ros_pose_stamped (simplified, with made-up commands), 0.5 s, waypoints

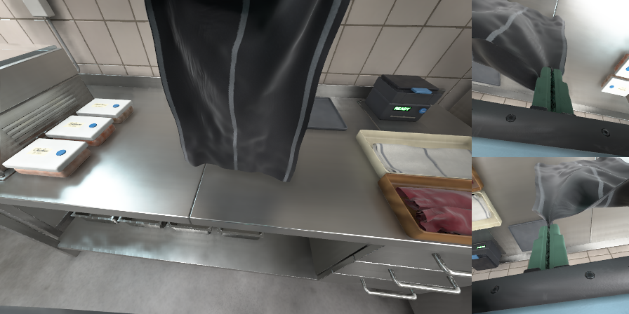R 477 -86 458, 23 -1 -97, 2 100 0, 2. L 486 118 415, 22 -1 -98, 3 100 0, 2. Base. Head 3 46. Camera 205 4 403, 70 3 -72, 5 -100 0
right_pose: {position: {x: 0.4775, y: -0.0857, z: 0.4581}, orientation: {x: 0.010, y: 0.993, z: -0.002, w: 0.115}}
right_gripper: {position: 0.0017}
left_pose: {position: {x: 0.4863, y: 0.1178, z: 0.4154}, orientation: {x: 0.016, y: 0.994, z: -0.002, w: 0.112}}
left_gripper: {position: 0.0024}
base: {forward: 0.0000, left: 0.0000, turn_left: 0.000}
head: {pan: 0.050, tilt: 0.798}

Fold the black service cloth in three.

right_pose: {position: {x: 0.4610, y: -0.0842, z: 0.4560}, orientation: {x: 0.010, y: 0.994, z: -0.002, w: 0.104}}
right_gripper: {position: 0.0000}
left_pose: {position: {x: 0.4708, y: 0.1198, z: 0.4113}, orientation: {x: 0.016, y: 0.995, z: -0.003, w: 0.101}}
left_gripper: {position: 0.0000}
